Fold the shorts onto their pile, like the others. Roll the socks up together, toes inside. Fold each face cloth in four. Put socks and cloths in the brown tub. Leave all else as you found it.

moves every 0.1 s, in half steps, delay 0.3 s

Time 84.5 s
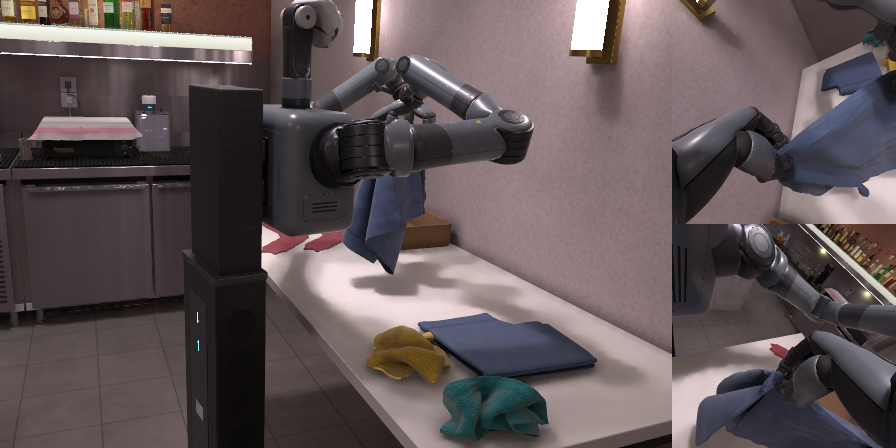C514 R530547642498600500417498556002t517542621i525559624m506560625r487554622e583528552 L559547684501600499418501557000t518457621i525440625m506441624r487447621e464546700

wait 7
Le482474505
Le474452506
L499496498e471444505
Le476446501
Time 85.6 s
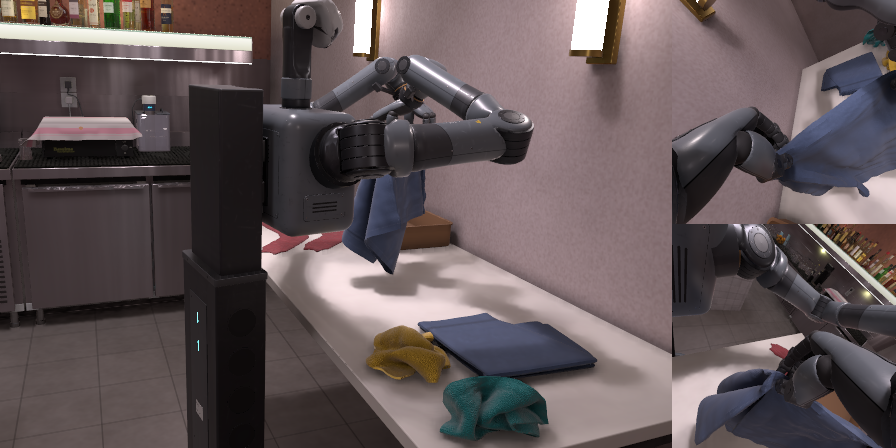C514 R530547642498600500417498556002t517542621i525559624m506560625r487554622e583528552 L559547684501600499418501557000t518457621i525440625m506441624r487447621e464546700

Le475448499
R497498517500504500500 L505498511500506500500e495462498
R494498546500514500500 L512498528500514500500
R489498566500520500500 L516498541499520498500
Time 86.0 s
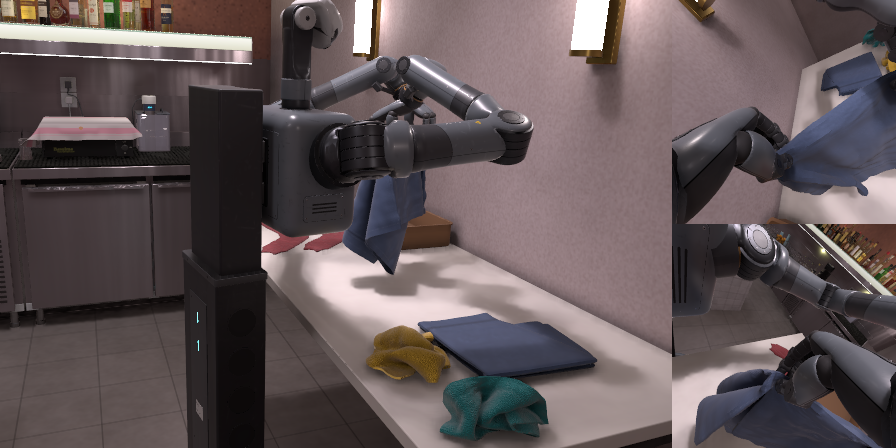C514 R530547642498600500417498556002t517542621i525559624m506560625r487554622e583528552 L559547684501600499418501557000t518457621i525440625m506441624r487447621e459535701

R488496573502522499500 L518498545499522498500
R486496570502524499500 L516498541500524500500
R486496565502524499500 L513496534500524500500
R486496561502522499500e478480540 L511496530500522500500
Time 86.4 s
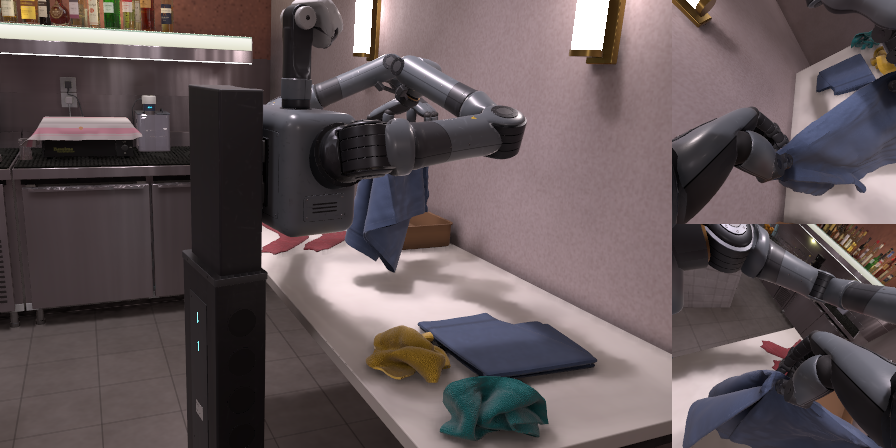C514 R529547650498600500423499563002t516542621i525559624m506560625r487554622e581526558 L561547689501600499423501564000t518457621i525440625m506441624r487447621e461531700

R485496559502522499500e475474539 L509498531500522500500
R485498559502524499500 L505500533502524499500
R484498557502524499500 L503502532502524499500
R482498554502522499500 L502498530500522500500
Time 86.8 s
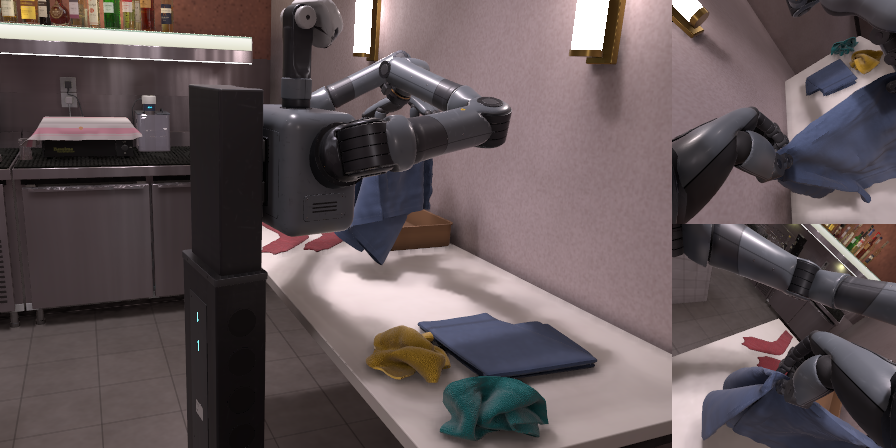C514 R526547666499600500436499577002t516542621i525559624m506560625r487554621e577522568 L564546698501600498437502578000t518457621i525440625m506441624r487447621e471532699

R480498550503520501500 L497498526501518502500
R480498550503516501500 L495500525501514502500
R480500553502512499500 L492502529500510500500
R477502552502510499500 L492504529500508500500
